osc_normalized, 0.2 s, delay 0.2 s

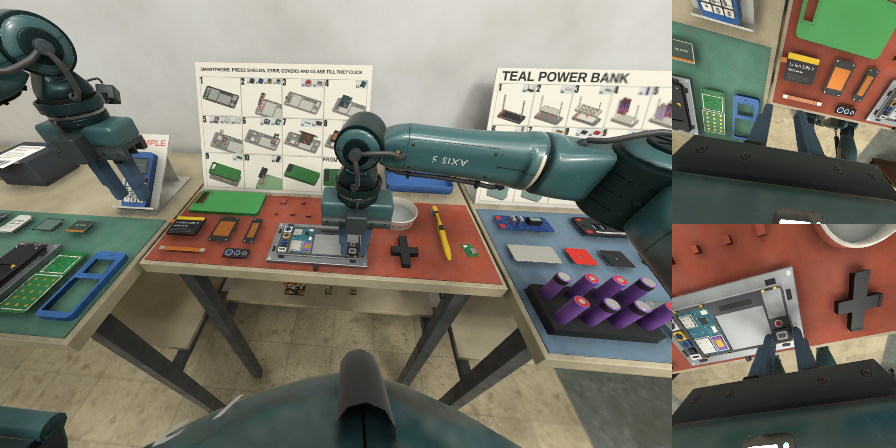R 429 -2 32, 0 0 -100, 0 -100 0, 25. L 437 388 132, -1 0 -100, 0 -100 0, 31. Base. Camera 112 7 385, 73 6 -68, 8 -100 0

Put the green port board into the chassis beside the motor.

[0.045, -0.280, 0.010, 0.001, 0.002, 0.092, 0.58, 0.000, 0.000, 0.000, 0.000, 0.000, 0.000, 0.43, 0.000, 0.000, 0.000]
